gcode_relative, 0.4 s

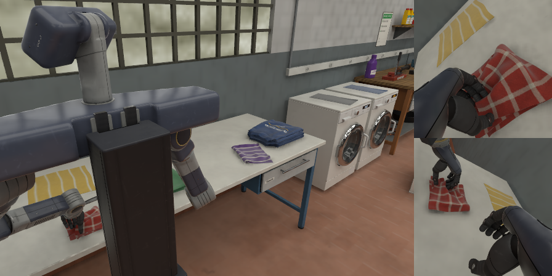R 450 -248 933, 10 14 -98, 58 80 17, 51, tips 15 14 124, 21 80 125, 4 80 125, -12 81 122, -27 82 109. L 446 20 820, 1 0 -100, -100 9 -1, 27, tips 15 -27 124, 21 -70 125, 4 -68 125, -12 -67 121, -28 -69 109. Base. Camera -585 196 1611, 71 -58 -40, -63 -77 0

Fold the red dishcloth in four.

T1 G91 G1 X0.0 Y0.0 Z0.0 A0.0 B0.0 C0.0 S51.3
T2 G91 G1 X-3.6 Y0.3 Z-0.1 A0.0 B0.0 C0.0 S37.8
T2 M100 (thumb) -0.1 4.3 -0.1
T2 M100 (index) 0.0 -5.1 0.1
T2 M100 (middle) -0.2 -5.6 -0.2
T2 M100 (ring) 0.0 -4.6 0.0
T2 M100 (little) 0.0 -4.5 0.0
